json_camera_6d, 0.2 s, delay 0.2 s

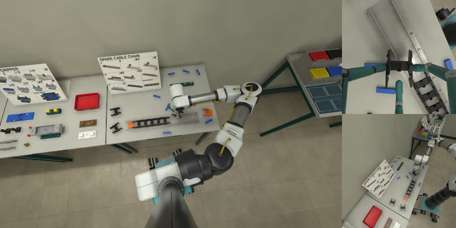R 35 -15 1091, 1 36 93, -78 58 -22, 44, tips 0 -35 199, 29 20 200, -14 8 196. Base. Camera 1095, 0 -36 -93
{"arm": {"position": [0.035, -0.015, 1.091], "rotation": [0.623, 0.729, -0.284, -0.782, 0.584, -0.218], "gripper": 0.044, "thumb": [0.000, -0.035, 0.199], "index": [0.029, 0.020, 0.200], "middle": [-0.014, 0.008, 0.196]}, "base": [0.000, 0.000, 0.000]}

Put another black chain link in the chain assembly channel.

{"arm": {"position": [-0.013, 0.031, 1.094], "rotation": [0.930, 0.343, -0.134, -0.368, 0.867, -0.337], "gripper": 0.029, "thumb": [0.000, -0.023, 0.197], "index": [0.018, 0.003, 0.196], "middle": [-0.014, 0.008, 0.196]}, "base": [0.000, 0.000, 0.000]}
